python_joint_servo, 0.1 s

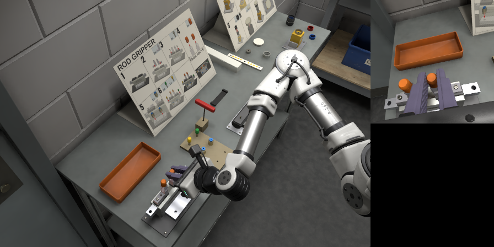R joints 15 103 -96 138 -139 91 108, 606 319 1030, 76 28 -58, 34 -94 0, 15. Torso joints 688. Base. Camera 199 556 1854, 51 -35 -78, -56 -83 0
arm.servo_j([0.270, 1.793, -1.684, 2.412, -2.428, 1.590, 1.886])
arm.gripper.move(0.015)
torso.move(0.688)
base.move(0.000, 0.000, 0.000)

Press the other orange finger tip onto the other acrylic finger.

arm.servo_j([0.272, 1.794, -1.681, 2.415, -2.427, 1.592, 1.887])
arm.gripper.move(0.025)
